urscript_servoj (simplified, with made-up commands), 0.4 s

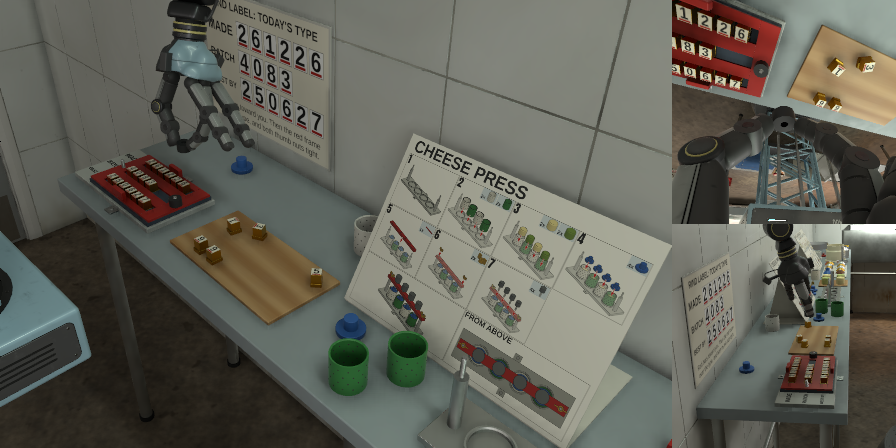R joints -36 31 -13 104 8 64 94, 561 253 184, -29 -12 -95, 27 -96 4, 21, tips 0 -23 177, 30 125 156, 0 21 178, -30 125 157. Torso joints 497. Camera -25 -728 735, 59 58 -56, 71 -71 1
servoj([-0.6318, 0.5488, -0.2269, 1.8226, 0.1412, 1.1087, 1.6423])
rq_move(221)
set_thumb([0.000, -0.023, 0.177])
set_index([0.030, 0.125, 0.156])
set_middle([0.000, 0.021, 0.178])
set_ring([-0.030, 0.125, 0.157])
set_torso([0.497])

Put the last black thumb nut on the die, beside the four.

servoj([-0.7570, 0.6631, -0.1057, 1.6890, -0.0180, 1.0986, 1.4250])
rq_move(245)
set_thumb([0.000, -0.014, 0.174])
set_index([0.030, 0.126, 0.156])
set_middle([0.000, 0.007, 0.173])
